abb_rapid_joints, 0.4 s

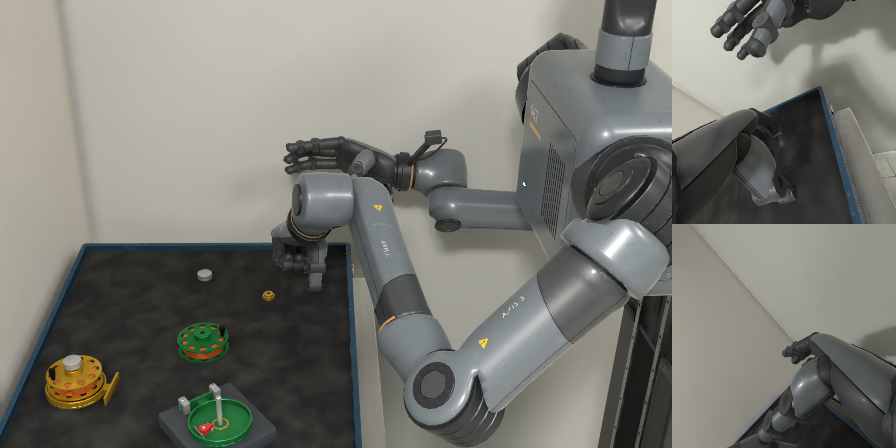R joints -47 6 -11 141 -34 0 112, 422 -244 166, 81 58 -6, 58 -79 21, 96, tips 17 -13 122, 29 106 123, 6 107 125, -18 107 121. L joints 41 20 -58 112 41 -72 12, 444 -140 29, 0 0 -100, -36 93 0, 16, tips 17 -24 108, 26 -69 109, 6 -44 75, -13 -40 66. Torso joints 740. Base. Camera 471 1053 783, -6 -87 -48, -100 6 0
T_ROB_R: MoveAbsJ [-47.4,5.5,-11.5,140.8,-33.6,-0.3,112.5], vmax, fine, tool0;
T_ROB_R: g_MoveTo 96.0;
T_ROB_R: Set_thumb [16.9,-12.7,121.9];
T_ROB_R: Set_index [29.1,106.0,123.5];
T_ROB_R: Set_middle [5.6,107.0,124.6];
T_ROB_R: Set_ring [-18.0,106.8,121.1];
T_ROB_L: MoveAbsJ [41.5,20.2,-57.8,111.8,41.2,-72.0,11.8], vmax, fine, tool0;
T_ROB_L: g_MoveTo 15.7;
T_ROB_L: Set_thumb [17.0,-24.0,107.8];
T_ROB_L: Set_index [25.9,-68.6,109.5];
T_ROB_L: Set_middle [5.6,-43.9,74.6];
T_ROB_L: Set_ring [-13.1,-40.0,66.5];
Set_torso [740.3];
Set_base [0.0,0.0,0.0];

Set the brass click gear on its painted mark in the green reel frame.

T_ROB_R: MoveAbsJ [-47.5,5.5,-11.5,140.9,-33.6,-0.3,112.5], vmax, fine, tool0;
T_ROB_L: MoveAbsJ [42.4,17.3,-56.3,103.4,34.0,-70.8,20.3], vmax, fine, tool0;
T_ROB_L: g_MoveTo 16.3;
T_ROB_L: Set_thumb [17.0,-23.4,108.6];
T_ROB_L: Set_index [26.3,-68.6,109.5];
T_ROB_L: Set_middle [5.6,-44.1,74.4];
T_ROB_L: Set_ring [-13.4,-40.0,65.7];
Set_base [-0.1,0.0,0.0];
